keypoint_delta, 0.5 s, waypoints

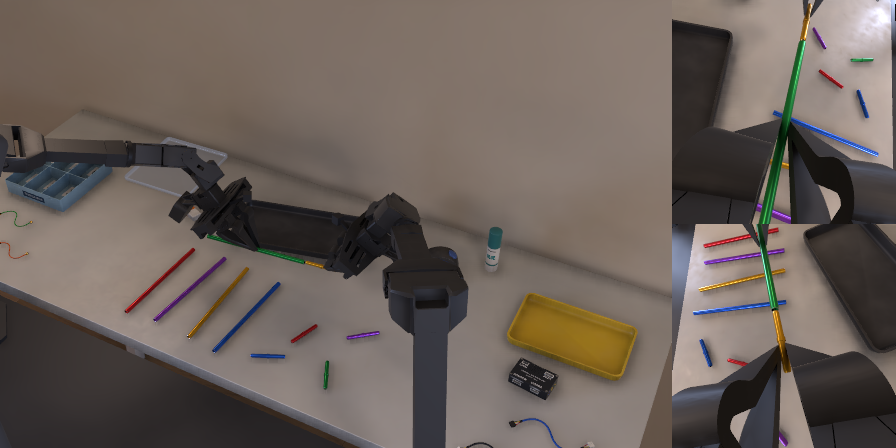R -16 1042 1117, -54 81 22, 38 0 93, 6. L -162 1046 1179, 54 80 -24, -40 -1 -92, 8. Camera 1144, 0 65 76, 100 1 0

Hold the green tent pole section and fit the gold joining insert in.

R496501501502499505499499497 L501499499500501507496501498
